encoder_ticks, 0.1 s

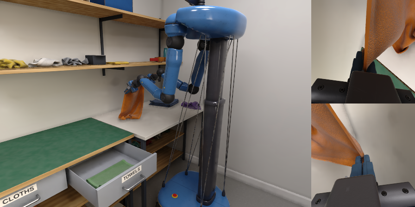R joints -20 5 115 -12 -64 -65, 606 -67 1107, 83 11 -54, 55 -16 82, 6. L joints -12 3 111 -11 -60 -75, 616 144 1063, 81 0 -58, -58 -4 -81, 7. Torso joints 796. Base. Camera -585 1248 1383, 60 -76 -25, -78 -62 1
1819,2104,3358,1914,1320,1311,6,1917,2082,3307,1923,1364,1191,7,796,0,0,2048

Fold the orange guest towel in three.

1824,2082,3404,1895,1308,1291,7,1897,2070,3378,1911,1319,1173,0,796,0,0,2048
